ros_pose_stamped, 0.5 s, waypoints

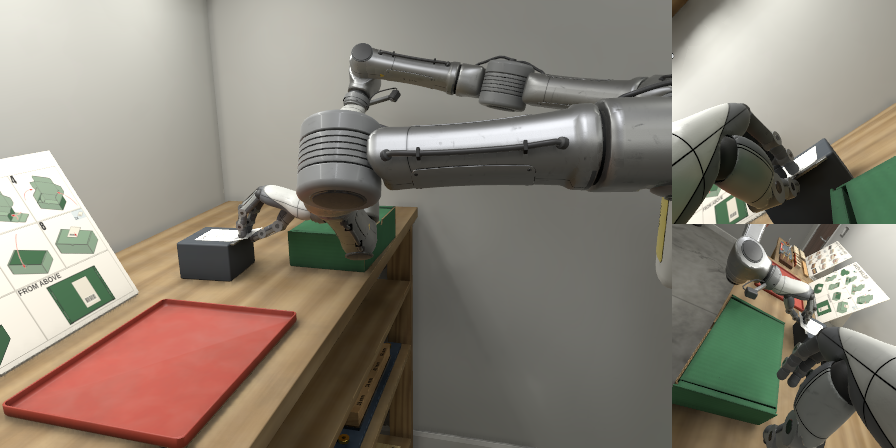R 798 -174 1013, 0 1 -100, 2 100 1, 54, tips 13 16 134, 25 86 135, 7 86 135, -11 87 131. L 820 155 936, 67 24 -71, -67 -23 -71, 3, tips 16 -38 134, 25 -57 136, 7 -58 136, -11 -55 132. Base. Camera 87 921 1226, 55 -79 -26, -83 -56 -4
right_pose: {position: {x: 0.7981, y: -0.1740, z: 1.0134}, orientation: {x: -0.008, y: -1.000, z: -0.007, w: 0.001}}
right_gripper: {position: 0.0540}
right_thumb: {thumb_x: 0.0129, thumb_y: 0.0157, thumb_z: 0.1341}
right_index: {index_x: 0.0247, index_y: 0.0860, index_z: 0.1355}
right_middle: {middle_x: 0.0066, middle_y: 0.0859, middle_z: 0.1351}
right_ring: {ring_x: -0.0111, ring_y: 0.0866, ring_z: 0.1309}
left_pose: {position: {x: 0.8196, y: 0.1548, z: 0.9364}, orientation: {x: -0.754, y: 0.534, z: -0.220, w: 0.313}}
left_gripper: {position: 0.0033}
left_thumb: {thumb_x: 0.0165, thumb_y: -0.0382, thumb_z: 0.1343}
left_index: {index_x: 0.0250, index_y: -0.0571, index_z: 0.1356}
left_middle: {middle_x: 0.0067, middle_y: -0.0583, middle_z: 0.1356}
left_ring: {ring_x: -0.0115, ring_y: -0.0546, ring_z: 0.1321}
base: {forward: 0.0000, left: 0.0000, turn_left: 0.000}

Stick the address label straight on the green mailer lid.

right_pose: {position: {x: 0.7977, y: -0.1729, z: 1.0131}, orientation: {x: -0.011, y: -1.000, z: -0.008, w: -0.001}}
right_gripper: {position: 0.0538}
right_thumb: {thumb_x: 0.0130, thumb_y: 0.0162, thumb_z: 0.1345}
right_index: {index_x: 0.0249, index_y: 0.0856, index_z: 0.1354}
right_middle: {middle_x: 0.0065, middle_y: 0.0858, middle_z: 0.1354}
right_ring: {ring_x: -0.0111, ring_y: 0.0867, ring_z: 0.1309}
left_pose: {position: {x: 0.8198, y: 0.1551, z: 0.9356}, orientation: {x: -0.752, y: 0.537, z: -0.221, w: 0.311}}
left_gripper: {position: 0.0000}
left_thumb: {thumb_x: 0.0167, thumb_y: -0.0477, thumb_z: 0.1320}
left_index: {index_x: 0.0240, index_y: -0.0520, index_z: 0.1340}
left_middle: {middle_x: 0.0066, middle_y: -0.0547, middle_z: 0.1342}
left_ring: {ring_x: -0.0114, ring_y: -0.0529, ring_z: 0.1315}
base: {forward: 0.0001, left: -0.0001, turn_left: 0.000}
